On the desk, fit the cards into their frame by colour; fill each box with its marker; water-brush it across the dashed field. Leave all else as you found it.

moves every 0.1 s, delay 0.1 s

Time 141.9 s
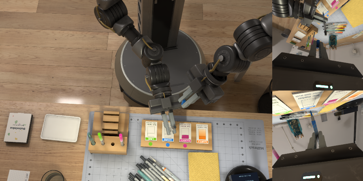C567 R534782328519520404598499520009e481760442 L540739340449582475544500410010e628663385

R491507489
R494507492
R496506496
R499504499
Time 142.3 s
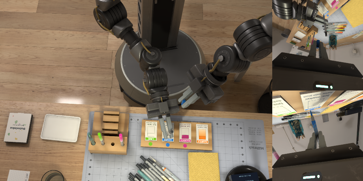C567 R532784324518520404598500519009e481760440 L540739340449582475544500410010e628663385

R506502500
R513501500
R517501499
R516500499
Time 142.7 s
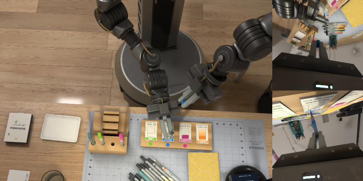C567 R534785324518520404598501519009e484760439 L539739340449582475544500410010e628663385

R510500500
R503501502
R493501503
R486500503
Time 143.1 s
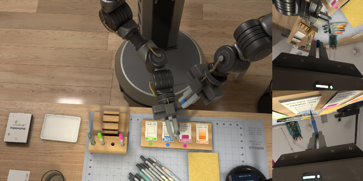C567 R537785324518520404598500519009e485760439 L540739340448582475544500410010e628663385

R482500501
R483500501
R489500501
R497500502
